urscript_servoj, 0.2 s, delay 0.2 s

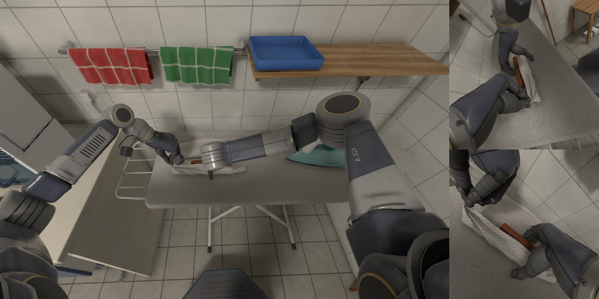R joints 7 87 -115 87 -134 63 -83, 515 25 910, 0 0 -100, 100 5 0, 80, tips 15 -1 125, 21 94 126, 4 94 125, -12 95 122, -28 95 107. L joints 44 65 -75 73 90 -79 -61, 521 172 948, -1 7 -100, -9 99 7, 0, tips 15 -42 126, 22 -50 126, 6 -50 126, -13 -46 122, -28 -49 109. Torso joints 637. Base. Camera 112 -4 1494, 64 -4 -77, -7 -100 0
servoj([0.1296, 1.5106, -2.0148, 1.5161, -2.3356, 1.0946, -1.4443]) # right
rq_move(42) # right
set_thumb([0.015, -0.001, 0.125]) # right
set_index([0.021, 0.094, 0.126]) # right
set_middle([0.004, 0.094, 0.125]) # right
set_ring([-0.012, 0.095, 0.122]) # right
set_little([-0.028, 0.095, 0.107]) # right
servoj([0.7673, 1.1288, -1.3092, 1.2804, 1.5727, -1.3841, -1.0725]) # left
rq_move(255) # left
set_thumb([0.015, -0.042, 0.126]) # left
set_index([0.022, -0.050, 0.126]) # left
set_middle([0.006, -0.050, 0.126]) # left
set_ring([-0.013, -0.046, 0.122]) # left
set_little([-0.028, -0.049, 0.109]) # left
set_torso([0.637])
set_base([0.000, 0.000, 0.0000])

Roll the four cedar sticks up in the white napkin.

servoj([0.1335, 1.5104, -2.0183, 1.5419, -2.3467, 1.1079, -1.4242]) # right
set_index([0.021, 0.095, 0.126]) # right
set_ring([-0.012, 0.094, 0.122]) # right
set_thumb([0.018, -0.075, 0.110]) # left
set_index([0.019, -0.031, 0.117]) # left
set_middle([0.005, -0.041, 0.122]) # left
set_ring([-0.013, -0.047, 0.122]) # left
set_base([0.000, 0.000, 0.0003])
